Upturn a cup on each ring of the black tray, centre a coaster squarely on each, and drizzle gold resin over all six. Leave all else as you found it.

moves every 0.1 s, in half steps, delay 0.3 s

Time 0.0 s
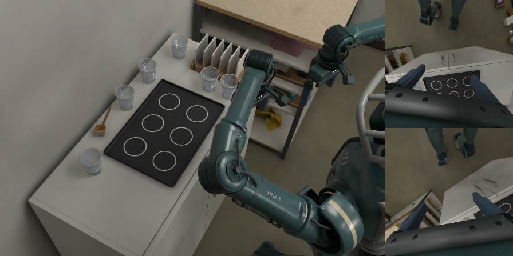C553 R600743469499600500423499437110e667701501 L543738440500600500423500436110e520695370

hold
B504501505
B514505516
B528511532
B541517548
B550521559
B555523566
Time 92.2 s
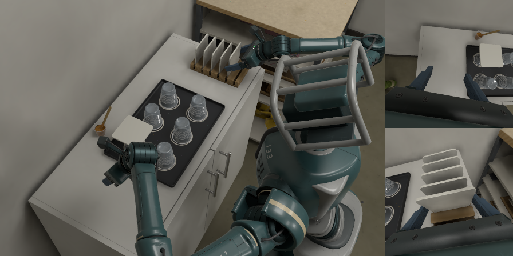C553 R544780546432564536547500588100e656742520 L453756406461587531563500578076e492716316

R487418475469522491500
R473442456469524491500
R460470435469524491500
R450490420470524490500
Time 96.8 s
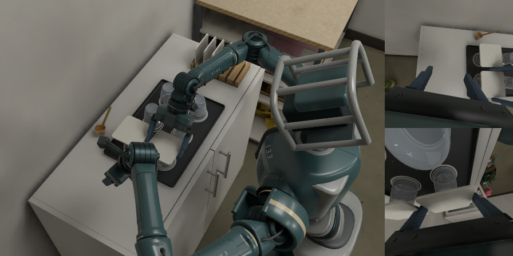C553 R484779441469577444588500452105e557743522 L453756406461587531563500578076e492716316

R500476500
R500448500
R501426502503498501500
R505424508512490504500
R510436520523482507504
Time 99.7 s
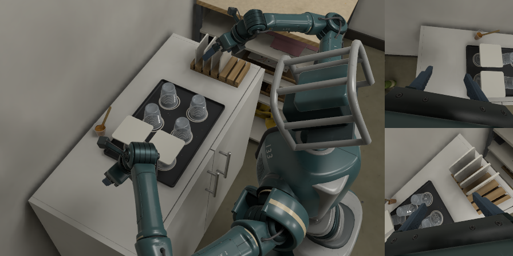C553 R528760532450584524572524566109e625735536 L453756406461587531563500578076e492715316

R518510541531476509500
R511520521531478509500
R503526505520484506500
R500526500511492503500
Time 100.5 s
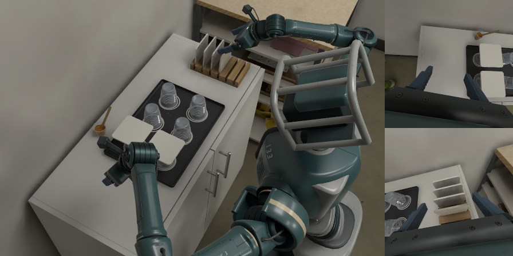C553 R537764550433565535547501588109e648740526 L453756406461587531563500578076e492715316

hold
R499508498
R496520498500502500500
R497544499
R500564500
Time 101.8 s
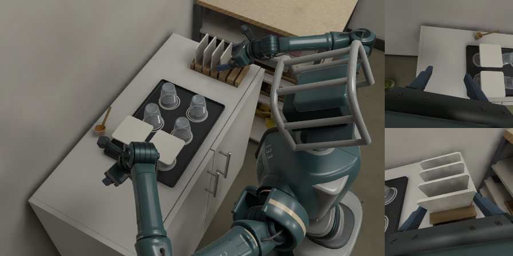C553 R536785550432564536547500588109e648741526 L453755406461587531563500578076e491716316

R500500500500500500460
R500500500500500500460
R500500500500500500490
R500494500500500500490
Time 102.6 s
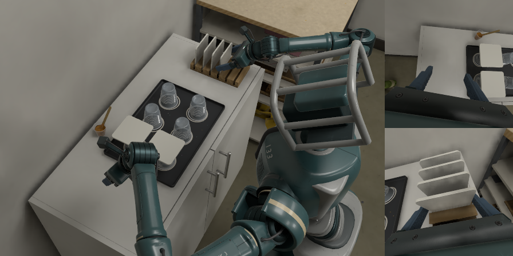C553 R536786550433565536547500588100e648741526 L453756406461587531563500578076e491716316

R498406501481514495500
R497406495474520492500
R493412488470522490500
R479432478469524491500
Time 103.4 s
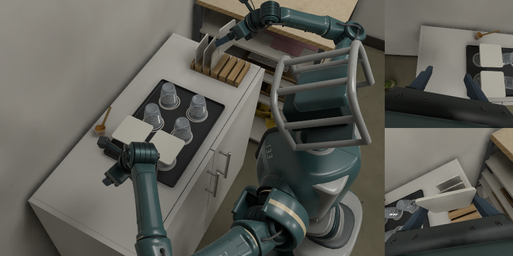C553 R534756547443576530562516577100e637738532 L453756406461587531563500578076e491716316

R444502443469522491500e419470510
R443500442470524490500
R443502442469524491500
R444500443470524493500
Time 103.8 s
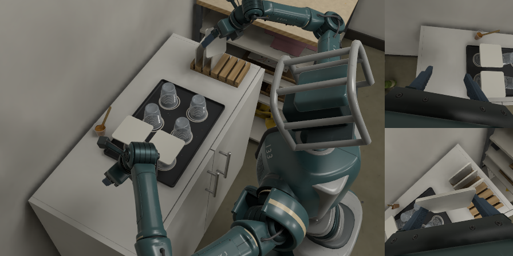C553 R524754537453586520575527560100e619733537 L453756406461587531563500578076e491716316

R444500443469524491500
R443500442469524491500
R443500442469522491500
R443500442470522493500
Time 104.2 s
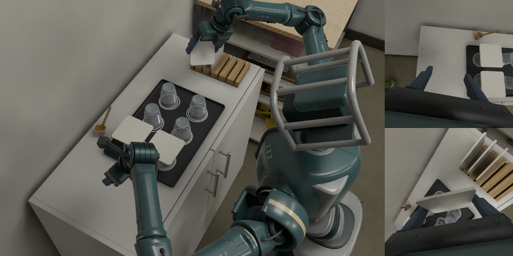C553 R512754525462592507586533539100e602728538 L453756406461587531563500578076e491716316

R441500443469524491500
R441500443469524491500
R443500442469524491500
R445500442470524493500
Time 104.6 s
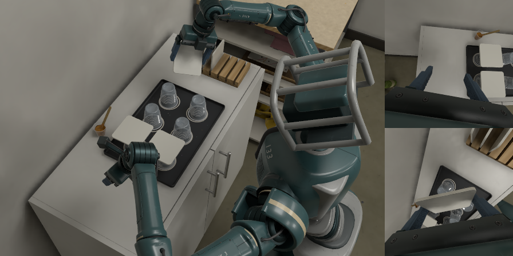C553 R500754512468594491593533516100e586727535 L453756406461587531563500578076e491716316

R443500442468524494500
R445500445469522491500
R447502448469522491500
R458512458470524493500
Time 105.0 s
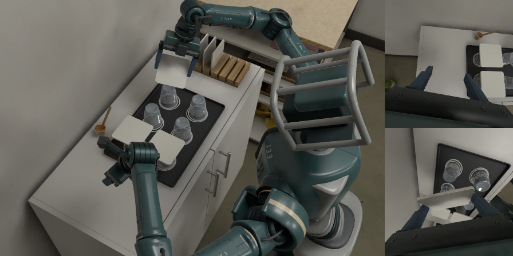C553 R488754500472593475596527492100e572727530 L453756406461587531563500578076e491716316

R472530470470524493500
R485548483469524491500e504536507
R494564494469524491500e517542516
R499566498474520492500e517548516
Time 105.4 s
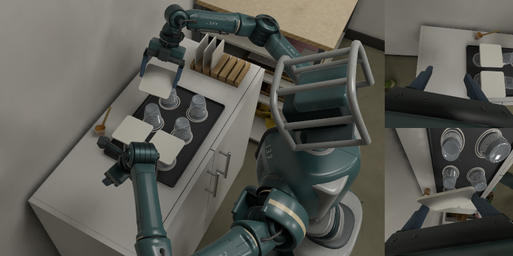C553 R477754489472587459594517471100e563729525 L453756406461587531563500578076e491716316

R502554499483512496500e512538511
R500536500
R500516500
R500502500500500500500 L500496500501500502500
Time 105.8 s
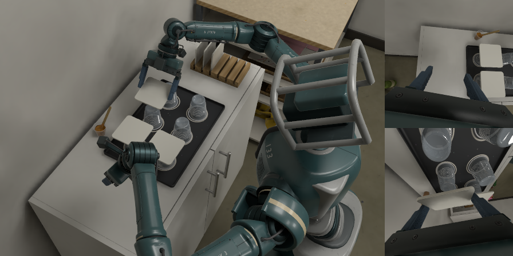C553 R475765487470579447589504455100e565738527 L453755406461587531563500578076e491715316

L500500500
hold
hold
R498504497497500502500
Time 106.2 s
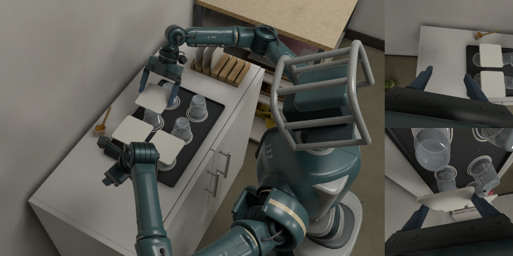C553 R475771487469577444588501452100e566741528 L453755406461587531563500578076e491716316

R495508492495500503500
R489514483493500504500
R485518476495500503500
R487524480497500502500
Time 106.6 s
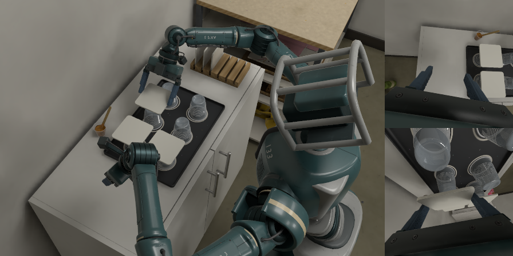C553 R474772486468576443588500452100e566741528 L453756406461586532563500578076e492716316

R494522490
R498516497
R499510498500500500510
R500506500500500500505
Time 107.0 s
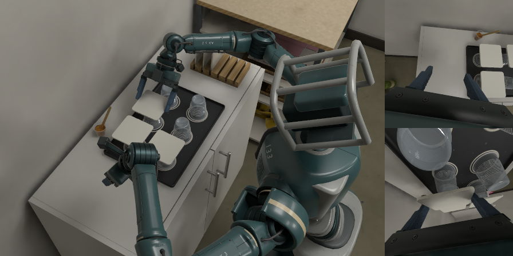C553 R472776482467573440588501452100e564744527 L453756406461587531563500578076e492716316

R500502500
hold
R500498500
R500490500
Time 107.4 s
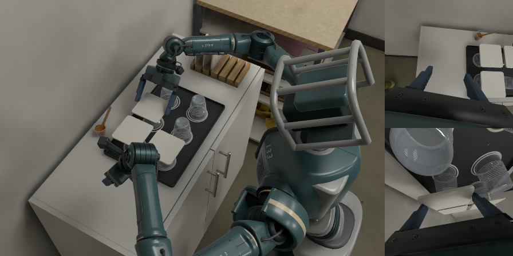C553 R472778482467573440588501452105e564746527 L453756406461586531563500578076e492716316

R500476500
R500448500
R500424500503498501500
R503422505514490503500
R511436514523484507504
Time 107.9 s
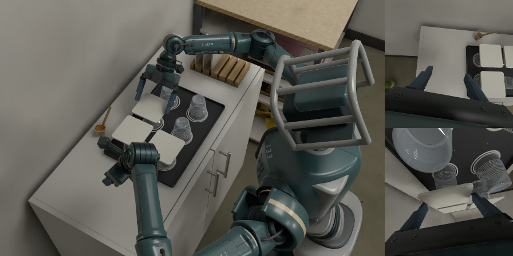C553 R472775482467573440588501452105e564745527 L453756406461586531563500578076e492716316

R522462528529480508500
R533486541531478509500
R540498553532476510500
R544498555532476510500
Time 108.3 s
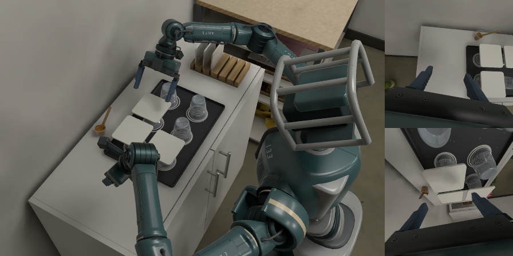C553 R473761483468577445590507458108e563736526 L453756406461586531563500578076e492716316

R546500556531478509500
R546500556533478508500
R545500557533478508500
R545500557533476508500
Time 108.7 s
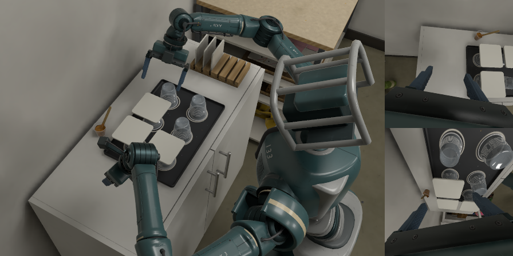C553 R481759493470586459595522476109e568732529 L453756406461586531563500578076e492716316

R545500557531476509500
R545500557531478509500
R545500557531478509500
R544500555531478509500
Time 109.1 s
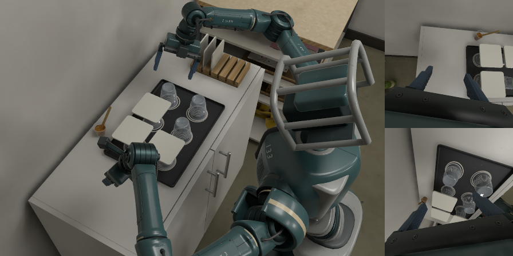C553 R490759505469592476595531498109e578730533 L453756406461586532563500578076e492716316

R545500554531478509500
R546500556533478508500
R545500557533478508500
R545500557531476509500
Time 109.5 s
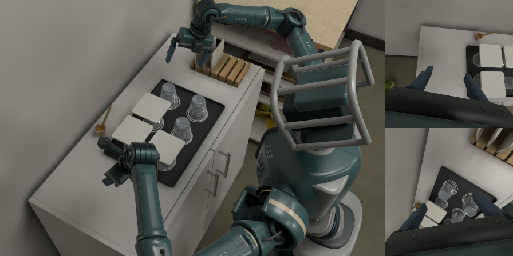C553 R500759517466594492591535522109e589730536 L453756406461586532563500578076e492716316

R545500557531476509500
R545500557531478509500
R544500555531478509500
R544500555531478509500
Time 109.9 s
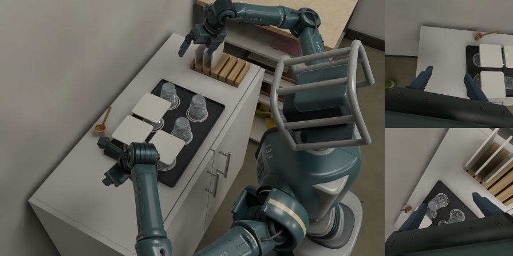C553 R509759529459591508583533545109e602732538 L453756406461586532563500578076e492716316

R544500555531478509500
R544502555531478509500
R542502552531478509500
R536502543531478509500
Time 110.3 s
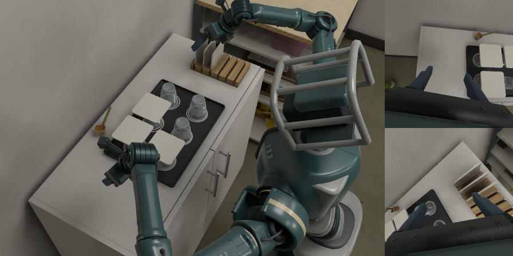C553 R518759541451584521572526565109e617735538 L453756406461586532563500578076e492716316

R525510529534476509500
R513520518531478509500
R504530507523484507500
R501534502515490505500
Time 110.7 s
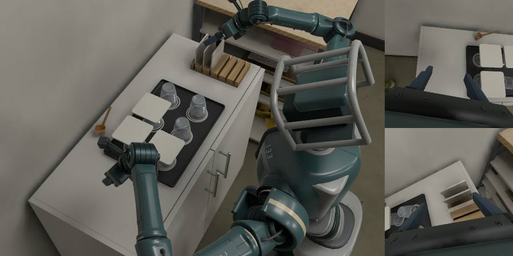C553 R527759552441574531559513580109e632738534 L453756406461586532563500578076e492716316

R500526500508494502500
R500512500
R500504500
hold
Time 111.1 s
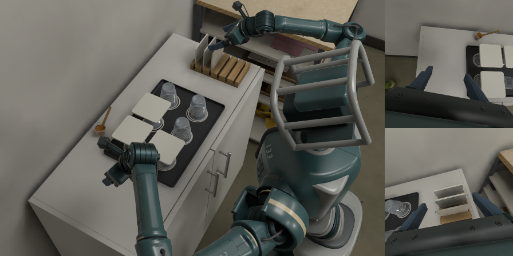C553 R529764554433565536548501588109e640740531 L453756406461586531563500578076e492716316

hold
hold
R500508500
R500520500
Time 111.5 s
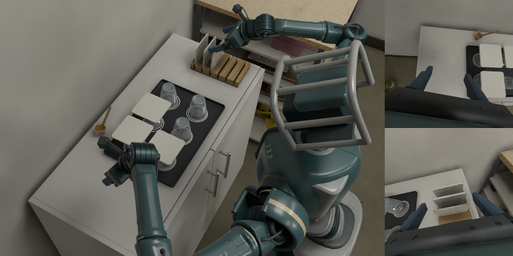C553 R529766554433564536547500588109e640740531 L453756406461586531563500578076e492716316

R500542500
R500562500
R500574500
R500572500
R502552499
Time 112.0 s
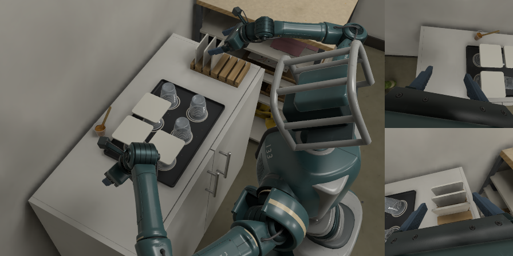C553 R529769554433564536547500588109e641740530 L453756406461586531563500578076e492716316

R502532499
R500512500
hold
hold
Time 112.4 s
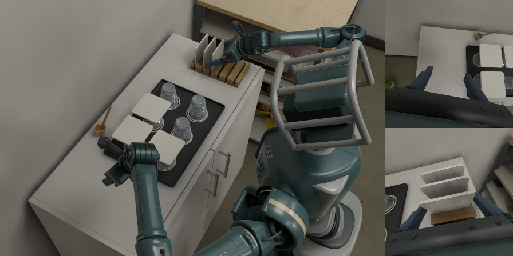C553 R529784554433565536547500588109e640741531 L453756406461587531563500578076e492716316

R500500500500500500460
R500500500500500500460
R500500500500500500460
R500500500500500500460
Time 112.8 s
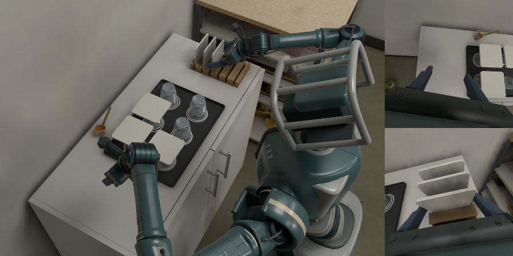C553 R529786554432564536547500588109e640741531 L453756406461586531563500578076e492716316

R500498500500500500490
R500490500500500500490
R500476500500500500490
R500448500
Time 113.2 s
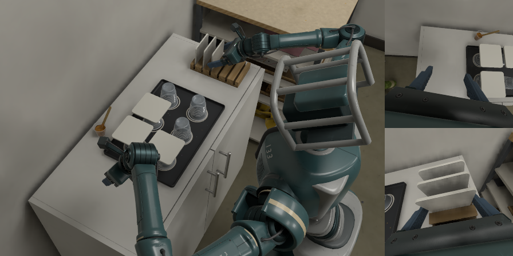C553 R529786554432564536547500588100e640741531 L453756406461586531563500578076e492716316

R500422500497502499500
R500410500486510497500
R499406498477516493500
R496408490471520492500
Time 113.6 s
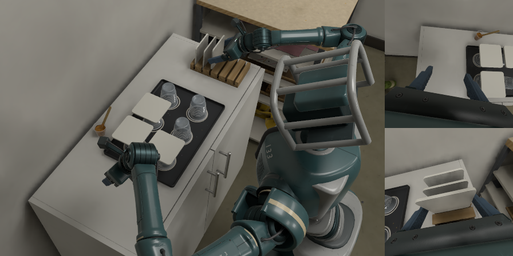C553 R529778554433564536547500588100e641740530 L453756406461586531563500578076e492716316

R493418481469522491500e446482519
R487442463468524490500e442476520
R481470446468526490500e440472516
R476492435470526490500e438480515
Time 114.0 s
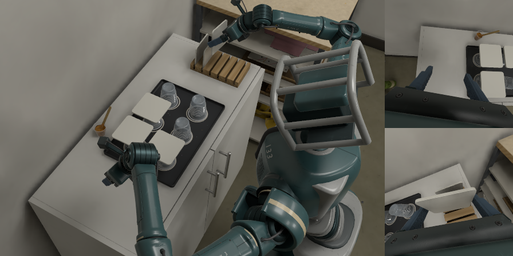C553 R528759552440573532557512581100e636739533 L453756406461586531563500578076e492716316

R475496429470524490500
R472500425469522491500
R474502427469524491500
R474502427469524491500
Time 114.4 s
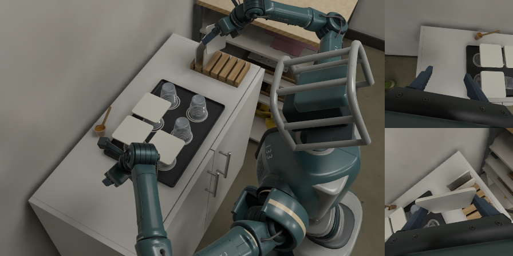C553 R524753541451584524572524565100e623734537 L453756406461587531563500578076e492716316

R472500425469524491500
R472500425469524491500
R472500425469524491500e448484497
R472500425467522492500e452484495
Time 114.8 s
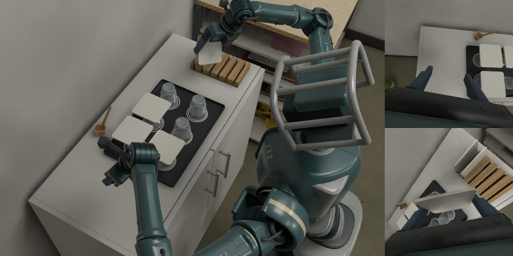C553 R519754525460591511583532545100e610731538 L453756406461586531563500578076e492716316

R474500427467522492500
R472500425469524491500
R472500425469524491500
R472500425469524491500
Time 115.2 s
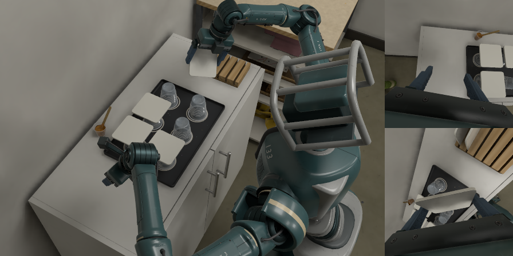C553 R513754510467594495592534522100e599728538 L453756406461587531563500578076e491716316

R472500428469522491500
R471500426469522491500
R474500427469524491500
R475500429469524491500
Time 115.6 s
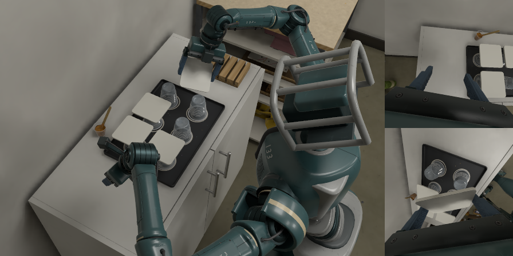C553 R508754494471593479596529498100e589727536 L453756406461586531563500578076e492716316

R477504437467524492500
R482520452467524492500
R489538471469524491500
R496556486469524491500
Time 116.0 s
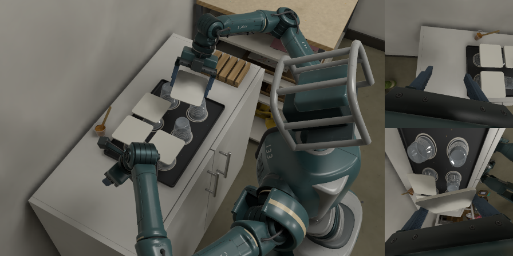C553 R502754479473589463595520476100e581728534 L453756406461586531563500578076e492716316

R500566496471522492500e529538513
R500560500480514494500e525534510
R500546500489508497500e512524504
R500526500
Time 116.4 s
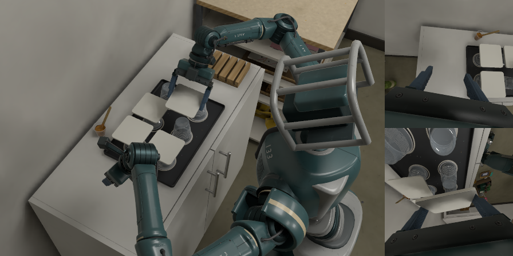C553 R500763473470580448590505457100e581735535 L453756406461586531563500578076e492716316

R500512500
R500502500500500500500
hold
hold
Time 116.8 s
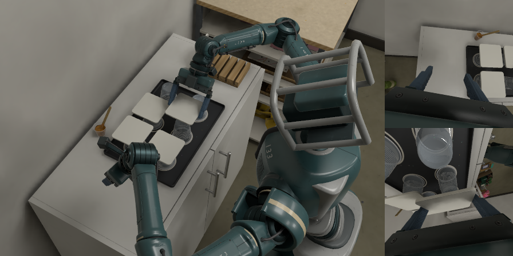C553 R500771473469577444588500452100e584740536 L453756406461586531563500578076e492716316

R499502494
R494508487
R490520476
R487528468499500498500
R490532473
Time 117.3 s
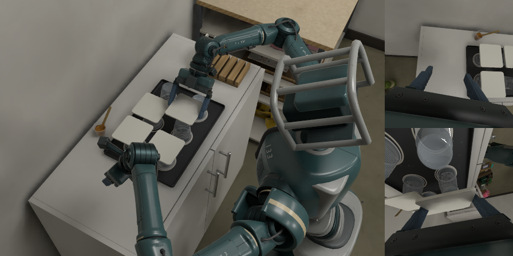C553 R500771473469576444588500452100e584740536 L453756406461586531563500578076e491716316

R495530484
R500522496
R500514500500500500510
R498506501500500500505
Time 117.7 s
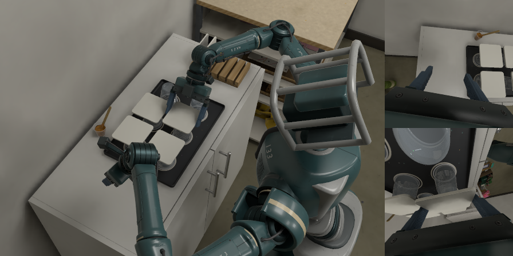C553 R498776467470577443588499452100e580742535 L453756406461587531563500578076e492716316

R500500500
R500490500
R500476500
R500448500
